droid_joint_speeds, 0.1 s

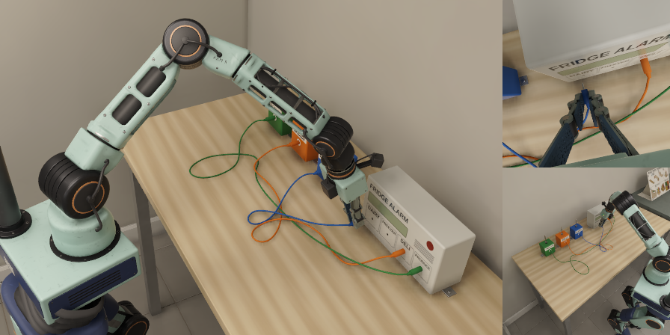R joints -5 49 -52 94 63 48 -61, 576 -291 64, 33 -7 -94, -22 -98 0, 12. Torso joints 337. Base. Camera -298 -935 1052, 51 60 -62, 77 -64 2

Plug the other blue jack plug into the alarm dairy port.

[0.02, 0.03, 0.01, -0.05, 0.00, 0.01, 0.03, 1.00, 0.000, 0.000, 0.000, 0.00]
